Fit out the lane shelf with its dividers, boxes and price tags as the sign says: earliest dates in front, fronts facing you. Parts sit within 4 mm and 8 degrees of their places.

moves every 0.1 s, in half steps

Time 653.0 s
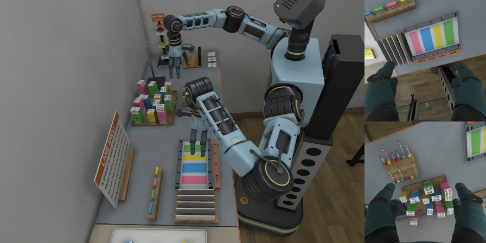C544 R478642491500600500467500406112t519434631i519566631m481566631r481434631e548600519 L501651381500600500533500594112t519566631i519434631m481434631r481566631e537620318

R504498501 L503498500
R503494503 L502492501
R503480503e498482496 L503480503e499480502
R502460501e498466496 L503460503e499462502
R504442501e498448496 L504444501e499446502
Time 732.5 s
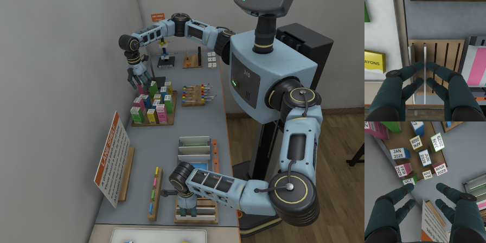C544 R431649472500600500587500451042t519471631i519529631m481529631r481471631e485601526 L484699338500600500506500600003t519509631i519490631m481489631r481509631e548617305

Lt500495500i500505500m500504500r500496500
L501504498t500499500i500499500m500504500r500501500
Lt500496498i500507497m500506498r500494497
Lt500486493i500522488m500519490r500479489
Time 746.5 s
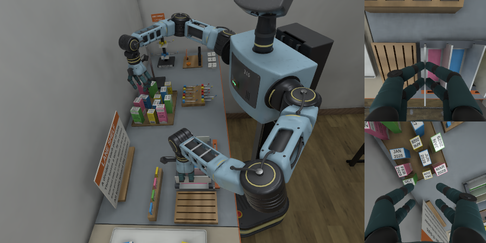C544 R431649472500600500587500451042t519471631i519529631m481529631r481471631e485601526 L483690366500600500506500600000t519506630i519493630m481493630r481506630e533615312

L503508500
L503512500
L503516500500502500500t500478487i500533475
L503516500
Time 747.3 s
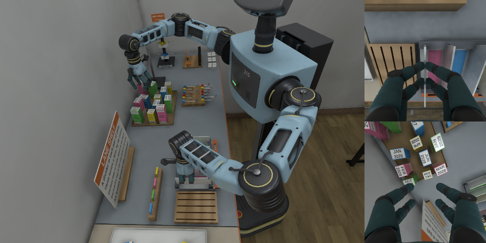C544 R431649473500600500587500451042t519471631i519529631m481529631r481471631e485601527 L483694367500600500507500600000t519506630i519493630m481493630r481506630e533617313

hold
L504510498
L504514498
L504520498
L504524498
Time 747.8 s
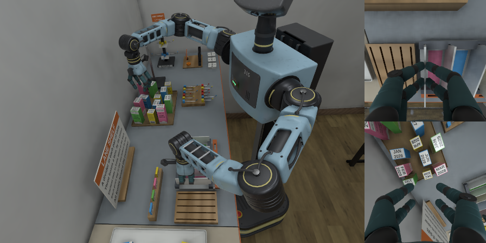C544 R431649473500600500587500451042t519471631i519529631m481529631r481471631e485601526 L482695367501600500507500600000t519506630i519493630m481493630r481506630e533617313

L504526498
L504524498
L504518498
hold
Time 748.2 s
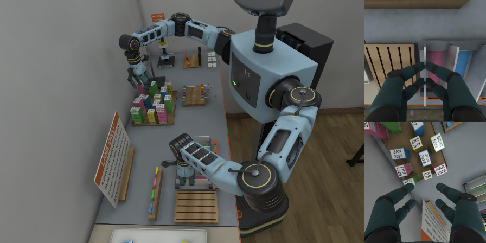C544 R431649473500600500587500451042t519471631i519529631m481529631r481471631e485601526 L483697367500600500506500600000t519506630i519493630m481493630r481506630e532618313

hold
hold
R497504510 L503510497t500477486i500533476
R492510525500500503500 L503508497t500482490i500526484m500527483r500473483
R484522552499500504500 L503504497t500494497i500509495m500510495r500490495
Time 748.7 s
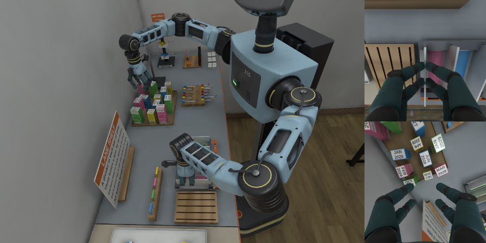C544 R430650474500600500587500451042t519471631i519529631m481529631r481471631e485601527 L483697366500600500506500600000t519506630i519493630m481493630r481506630e533618313

R478534578498500509500 L504502498t500501500i500499500m500499500r500501500
R474542601497500510500 L503498500t500503500i500497500m500497500r500503500
R469548616497500510500 L501494498t500504500i500497500m500497500r500503500
R470550621497500510500 L501480496
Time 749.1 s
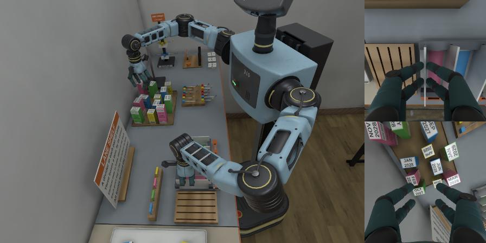C544 R426656488495600498587503451042t519471631i519529631m481529631r481471631e491605533 L483697366500600500507500600004t519509630i519490630m481490631r481510631e533618313

R467550625497500513500 L502462489502504501500t500505500i500495500m500494500r500506500
R467552625497500513500 L502444470502514501500t500505500r500506500
R467552625497502513500 L500430448500526500500t500505501i500495501
R467552625497502513500 L500424421500538500500m500497500r500503500
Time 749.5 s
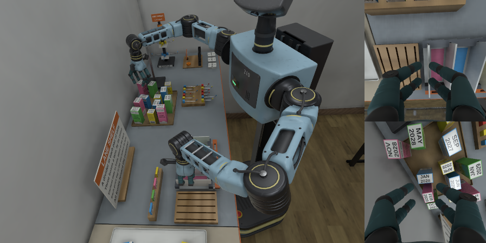C544 R420665507489599495587507451042t519471631i519529631m481529631r481471631e497609538 L483689363500600500512500599014t519515630i519485630m481485631r481515631e536615311

R467550625500502513500 L498420401500548500500
R468548620500500513500e505506504 L498420388500554500500e562462471
R472544610500500513500e500504500 L497420384498556499500
R477536588499500510500e494502498 L496420381498556499500
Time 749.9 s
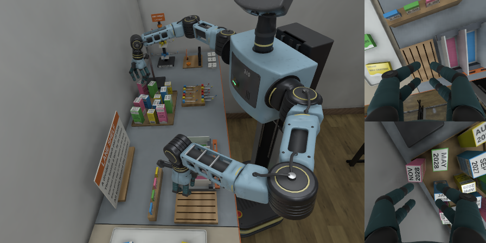C544 R415672524484599494586511451042t519471631i519529631m481529631r481471631e499610539 L482678349499600501535500594017t519516631i519484631m481483631r481516631e546609305

R484526562499500507500e493504496 L496422381498558499500
R490516536e494502498 L498424385500556500500
Re495500496 L499430394500552500500
L500442413500542500500
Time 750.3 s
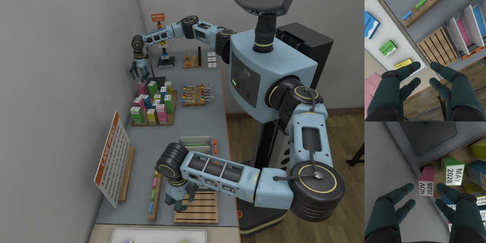C544 R412677535481598493586513451042t519471631i519529631m481529631r481471631e498610539 L481664329500600501565500576017t519516631i519484631m481483631r481516631e554606303

L501458438498530499500
L500474463498518499500
hold
hold
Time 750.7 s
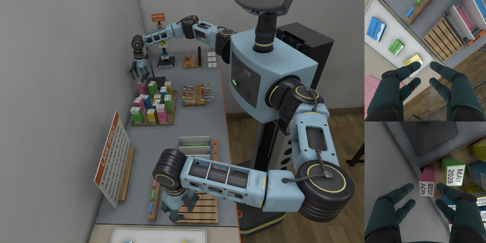C544 R412677535481598493586514451042t519471631i519529631m481529631r481471631e498610539 L481659321500600501574499567017t519516631i519484631m481483631r481516631e555605302

hold
hold
R503508497
R503518497
R503532497
